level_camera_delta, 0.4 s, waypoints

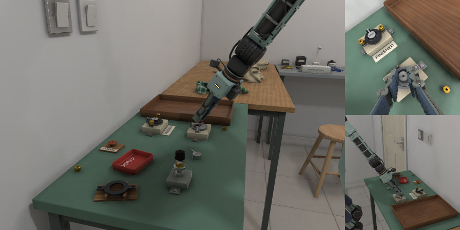R 102 317 884, -43 83 35, 64 2 76, 19. Camera 388, 0 34 94, 100 -1 0

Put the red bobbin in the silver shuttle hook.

R500510499500500500495
